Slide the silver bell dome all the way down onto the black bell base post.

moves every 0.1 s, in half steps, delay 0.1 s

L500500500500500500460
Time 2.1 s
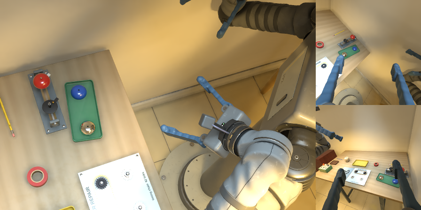C564 R568730421432525431429500570124e617795479 L553719352452561563554464576124e559742262

L492508503500500500460
L479520508498502502460
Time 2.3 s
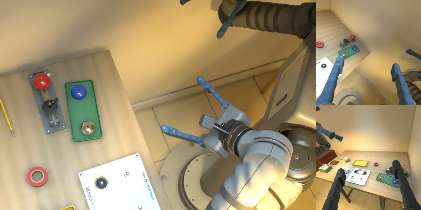C564 R568730421432525431429500570124e617795479 L553719352452561563554464576124e559742262

L460538515497506505500
L445554522495508507460
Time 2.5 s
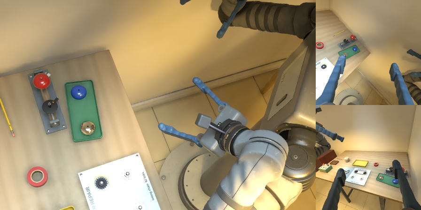C564 R568730421432525431429500570124e617795479 L551721353452561563555465576106e559743262

L434568526496508509467
L426580530494508511500e517580503
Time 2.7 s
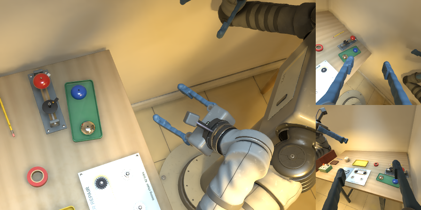C564 R568730421432525431429500570124e617795479 L546727355452561564558467575072e560748261

L422586530494508511500
L420590531494508511500
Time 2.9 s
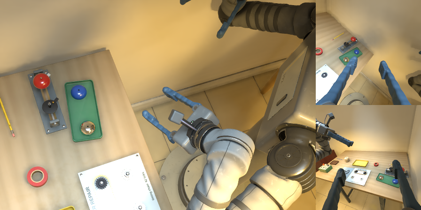C564 R568730421432525431429500570124e617795479 L539734358452560564561470573059e562755262

L422592528494508511500
L424594528496508511500
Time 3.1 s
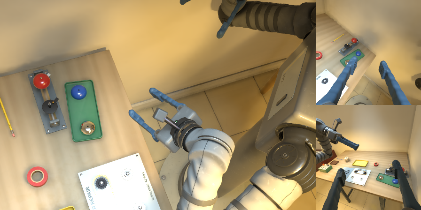C564 R568730421432525431429500570124e617795479 L531742361452560564564474572059e564763262

L428596527496506511500e527570513
L430598527494506511500e526568518
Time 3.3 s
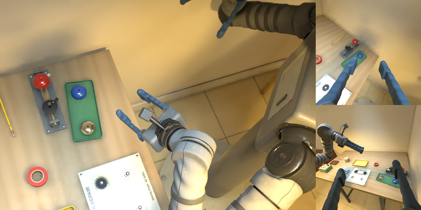C564 R568730421432525431429500570124e617795479 L525751364453559565567476570059e566769263

L434600526494508511500
L436604526494508509500
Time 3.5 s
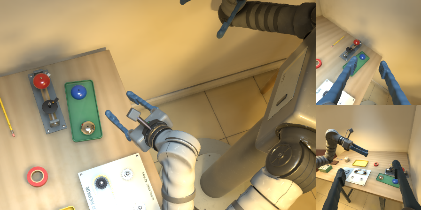C564 R568730421432525431429500570124e617795479 L518760366452559565569480569059e569776264

L439606523494508509500
L441608521494508511500
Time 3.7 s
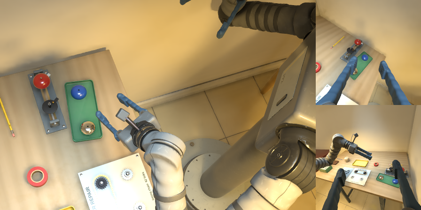C564 R568730420432525431429500570124e617795479 L512769368453559565572483568059e571781266

L445610520496508511500
L451614519496508511500e533558525
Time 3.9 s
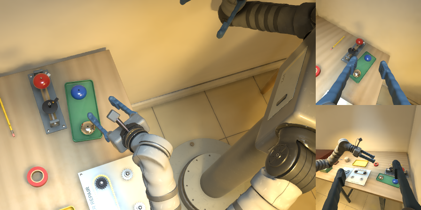C564 R568730421432525431429500570124e617795479 L507779370453559566574487566059e573786267

L458614518494508511500e533554525
L468614516494508511500e534550522
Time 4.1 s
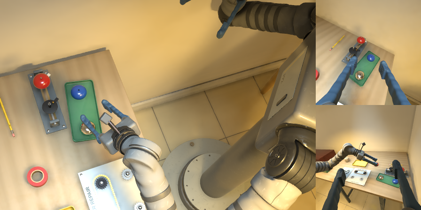C564 R568730421432525431429500570124e617795479 L503789372453558566577490563059e576791269

L480604512494508511500e535542516
L493594507496508509500
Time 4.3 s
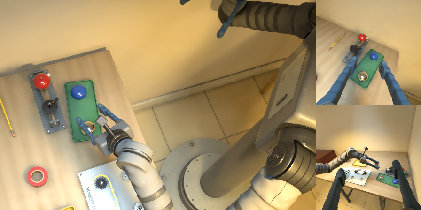C564 R568730421432525431429500570124e617795479 L500797373453558566578493562059e579795272

L505576503496506509500
L513558502495504507500
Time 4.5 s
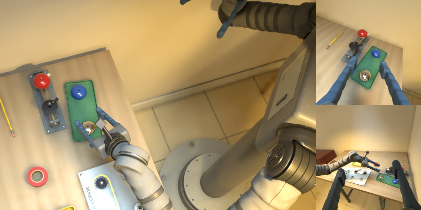C564 R568730421432525431429500570124e617795479 L500808374453558567580497559059e583798273

L512536500497502505500
L508516499
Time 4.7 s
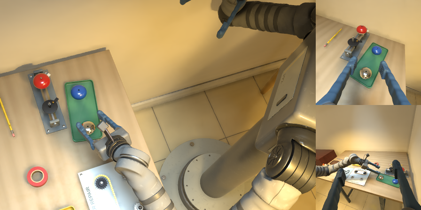C564 R568730421432525431429500570124e617795479 L501813374452557567581500558059e586800272

hold
hold
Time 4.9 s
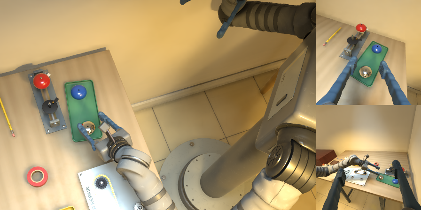C564 R568730421432525431429500570124e617795479 L501814374452557567581500558059e587801272

L498502502
L493516507
L488532512
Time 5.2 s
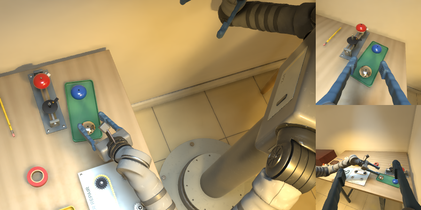C564 R568730421432525431429500570124e617795479 L501814374452557567581500558059e587801272

L484550515
L484560515
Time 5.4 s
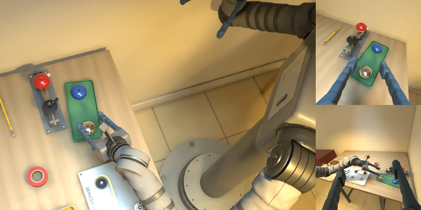C564 R568730421432525431429500570124e617795479 L500817375452557567581500558059e587802274

L488564510
L491560508
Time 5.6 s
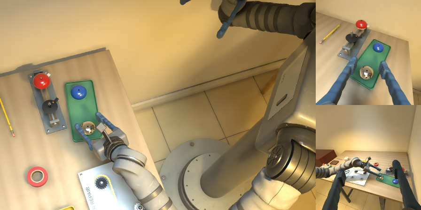C564 R568730421432525431429500570124e617795479 L499822377452557567581500558059e587804276

L496552503
L498544502
